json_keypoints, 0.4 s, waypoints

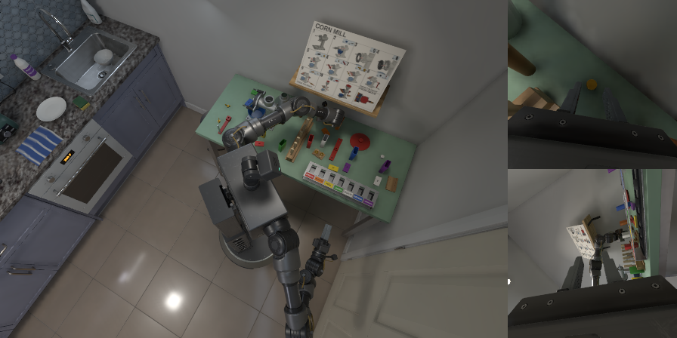R 332 -272 139, 70 67 25, 9 26 -96, 34. L 697 366 37, 26 59 -76, 92 -40 0, 40. Base. Camera -52 -353 1489, 12 36 -92, 91 -42 -5
{"right": {"points": [247.5, -352.6, 109.4, 329.1, -279.5, 165.3, 334.2, -265.5, 113.4]}, "left": {"points": [665.9, 295.3, 128.9, 724.2, 354.2, 37.1, 669.3, 378.4, 37.3]}, "base": [0.0, 0.0, 0.000]}

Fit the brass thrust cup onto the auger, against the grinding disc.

{"right": {"points": [247.3, -352.1, 109.7, 328.9, -279.0, 165.6, 334.0, -265.0, 113.7]}, "left": {"points": [665.1, 297.0, 128.5, 723.5, 355.8, 36.6, 668.6, 380.0, 36.9]}, "base": [0.1, 0.0, 0.000]}
